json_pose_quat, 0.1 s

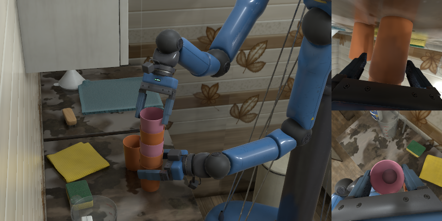R 575 234 264, 31 47 -83, 83 -56 -1, 72. L 583 223 85, 85 -48 -23, 49 87 0, 94. Camera 840 1440 1073, -21 -82 -54, -97 22 4
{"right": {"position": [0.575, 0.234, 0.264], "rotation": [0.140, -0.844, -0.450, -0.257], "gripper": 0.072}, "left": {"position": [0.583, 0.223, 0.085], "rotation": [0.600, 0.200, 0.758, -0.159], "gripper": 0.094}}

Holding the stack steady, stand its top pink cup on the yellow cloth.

{"right": {"position": [0.576, 0.234, 0.264], "gripper": 0.062}, "left": {"position": [0.583, 0.224, 0.080], "rotation": [0.595, 0.202, 0.762, -0.158]}}
